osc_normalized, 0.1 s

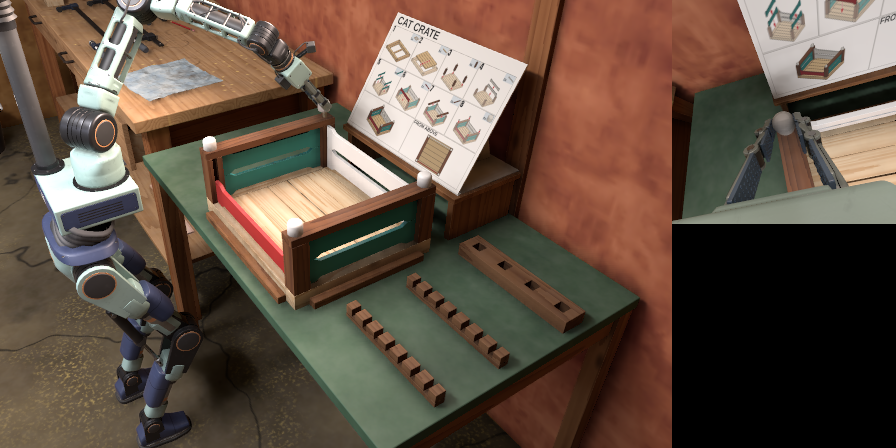R 650 -158 254, 62 0 -78, 0 -100 0, 33. Base. Camera -226 -1555 1001, 45 68 -58, 83 -55 0

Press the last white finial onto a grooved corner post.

[0.004, 0.002, -0.013, 0.000, 0.000, 0.000, 1.00, 0.000, 0.000, 0.000]
